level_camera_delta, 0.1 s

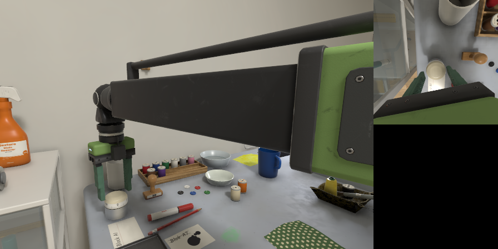R -202 272 519, 0 100 0, 71 0 70, 66. Camera 1087, 0 16 99, 100 0 0

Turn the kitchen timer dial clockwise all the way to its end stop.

R500504500
